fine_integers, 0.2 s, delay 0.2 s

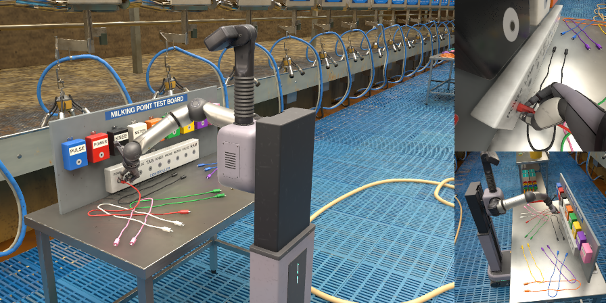R 614 40 874, 65 29 -71, -3 -92 -40, 3, tips 11 30 104, 13 53 106, 5 38 52, -8 37 47. Base. Camera -729 1193 1530, 55 -78 -30, -82 -58 0
61417,3957,87442,-25898,2314,-9423,291,1055,3019,10354,1285,5346,10602,535,3794,5245,-844,3664,4694,0,0,0

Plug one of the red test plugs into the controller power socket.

59500,3669,88540,-25994,1220,-9332,1814,1163,1587,10443,1265,6658,10508,535,3694,5645,-844,3464,4994,11,0,0
